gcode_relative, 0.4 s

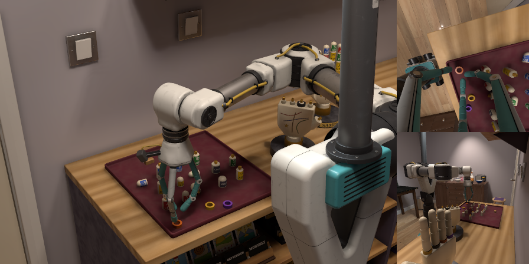R 444 67 49, 0 0 -100, 69 -72 -1, 28, tips 0 -38 200, 9 5 199, -10 6 200. Base. Camera -454 647 873, 71 -51 -49, -59 -81 -1

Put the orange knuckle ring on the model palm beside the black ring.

G91 G1 X0.1 Y-0.5 Z-20.7 A0.0 B0.0 C0.0 S27.1
